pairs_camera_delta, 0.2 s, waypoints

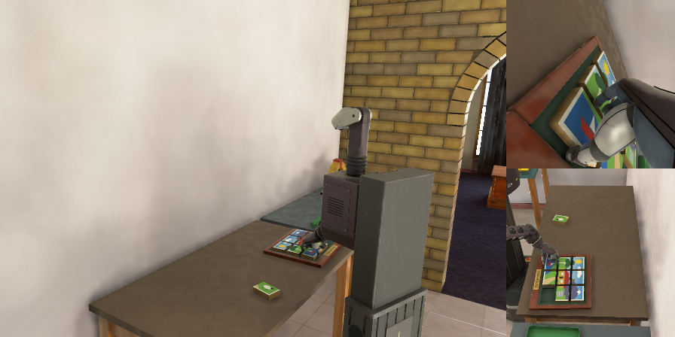R 260 378 1803, 15 83 54, -86 -15 48, 39, tips 13 4 105, 13 74 105, 5 38 52, -9 35 47, -18 35 43. Base. Camera 767, 3 -98 -21

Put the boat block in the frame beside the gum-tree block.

position x=+0 y=+0 z=+0 grip=+1 thumb thumb_x=+0 thumb_y=+0 thumb_z=+0 index index_x=+0 index_y=+1 index_z=+0 middle middle_x=+0 middle_y=+0 middle_z=+0 ring ring_x=+0 ring_y=+0 ring_z=+0 little little_x=+0 little_y=+0 little_z=+0 | base forward=+0 left=+0 turn_left=+0.0
